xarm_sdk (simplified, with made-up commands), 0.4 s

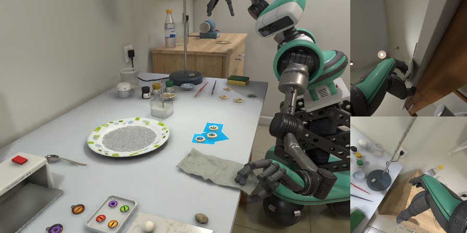R 521 27 323, 0 0 -100, 100 0 0, 96, tips 15 -12 123, 21 106 124, 4 106 125, -13 107 122, -28 104 102. L 249 892 -14, 63 72 -29, -42 0 -91, 41, tips 15 -19 124, 24 -76 126, 6 -75 125, -10 -40 66, -21 -39 60. Camera 210 1420 414, 35 -84 -42, -93 -37 -3
right.set_servo_cartesian([521.3, 27.3, 322.9, -180.0, 0.0, 90.0])
right.set_gripper_position(850)
right.move_thumb(14.9, -12.0, 123.1)
right.move_index(21.1, 105.7, 124.2)
right.move_middle(3.9, 106.3, 125.3)
right.move_ring(-12.6, 106.7, 121.6)
right.move_little(-28.1, 104.4, 102.2)
left.set_servo_cartesian([249.4, 892.2, -14.4, -107.7, 17.7, -46.9])
left.set_gripper_position(365)
left.move_thumb(14.8, -19.3, 124.4)
left.move_index(23.5, -76.3, 125.8)
left.move_middle(6.1, -74.7, 125.1)
left.move_ring(-9.8, -40.2, 66.0)
left.move_little(-21.4, -39.2, 59.7)

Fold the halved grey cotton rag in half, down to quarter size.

right.set_servo_cartesian([521.2, 28.0, 322.8, -180.0, 0.0, 90.0])
left.set_servo_cartesian([252.0, 893.0, -15.2, -107.8, 17.7, -46.9])
left.set_gripper_position(336)
left.move_thumb(14.8, -18.5, 124.4)
left.move_index(24.5, -70.9, 125.2)
left.move_ring(-9.8, -40.1, 65.8)
left.move_little(-21.2, -39.2, 59.8)
